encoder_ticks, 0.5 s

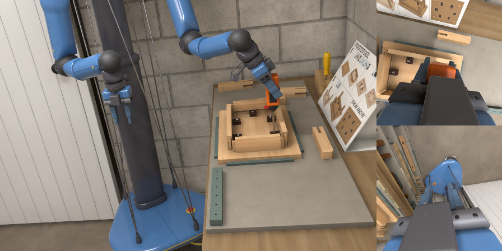R joints -20 -18 124 0 -106 50, 304 -135 167, 1 0 -100, -50 -87 0, 40. L joints 6 13 94 -24 -89 51, 561 353 215, 25 44 -87, 87 -50 0, 46. Torso joints 831. Base. Camera 1602 -407 753, -83 33 -44, 43 89 -13
1821,1843,3457,2047,847,2615,40,2111,2191,3123,1774,1039,2633,46,831,0,0,2048

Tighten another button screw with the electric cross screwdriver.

1820,1846,3455,2047,845,2616,40,2114,2184,3114,1777,1057,2626,36,831,0,0,2048
